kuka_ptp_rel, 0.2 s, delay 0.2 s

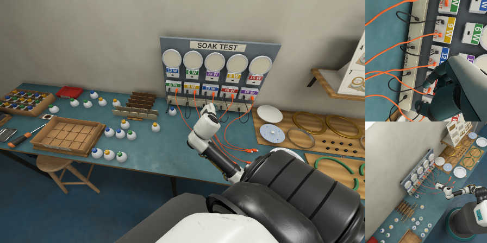R joints -13 25 121 -29 -79 -1, 344 -464 177, -12 -78 -61, 99 -13 -3, 14, tips 15 27 124, 15 67 126, 7 44 74, -10 40 66, -21 39 59. Torso joints 438. Base. Head -36 50. Camera 53 -50 717, 52 -38 -77, -59 -81 0

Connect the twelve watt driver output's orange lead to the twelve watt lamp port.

PTP_REL {A1 -3.41, A2 0.94, A3 -0.31, A4 -2.49, A5 -5.17, A6 7.44}
GRIP(14.0)
